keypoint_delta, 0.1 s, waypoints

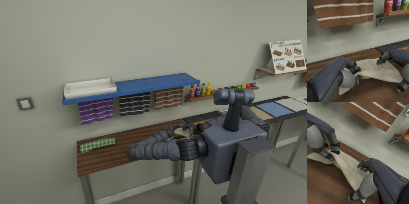R 265 937 1262, -28 94 19, -34 -28 90, 84, tips 15 -3 125, 21 96 125, 4 96 125, -13 97 122, -27 96 106. L 160 918 1234, 43 83 35, 35 20 -91, 0, tips 17 -44 123, 24 -57 125, 6 -53 123, -10 -43 56, -22 -42 50. Base. Camera 1816, 0 45 89, 100 1 0

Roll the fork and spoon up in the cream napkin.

R496500502503500502505506495t500501500i500500500m500500500r500500500l500501500 L497502500506497501506497501t500492497i499506498m500502499r500500500l500500500 B500500501
